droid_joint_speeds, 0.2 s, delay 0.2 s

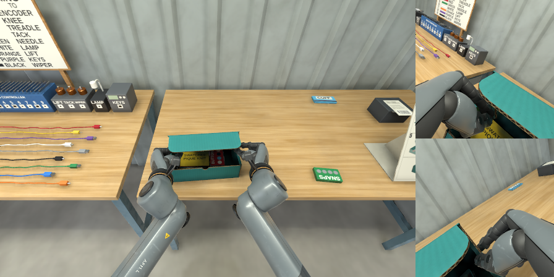R joints -9 12 -29 115 -35 -45 115, 565 -112 127, 67 56 -49, 65 -76 2, 0, tips 17 35 124, 24 55 126, 6 45 63, -14 42 56. L joints -9 12 -34 114 -43 -50 124, 553 100 121, 71 -51 -49, -59 -81 -1, 0, tips 15 -39 122, 23 -46 123, 6 -45 64, -14 -43 56. Torso joints 651. Base. Head 0 46. Camera 129 -1 627, 70 0 -72, 0 -100 0

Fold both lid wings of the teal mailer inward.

[-0.01, 0.01, 0.01, -0.01, 0.00, 0.02, 0.01, 1.00, 0.000, 0.000, 0.000, 0.000, 0.000, 0.000, 0.000, 0.000, 0.000, 0.000, 0.000, 0.000, 0.01, 0.00, 0.00, -0.03, 0.00, 0.01, 0.03, 0.99, 0.000, 0.000, 0.000, 0.000, 0.000, 0.000, 0.000, 0.000, 0.000, 0.000, 0.000, 0.000, -0.003, 0.000, 0.000, 0.00, 0.00, 0.00]
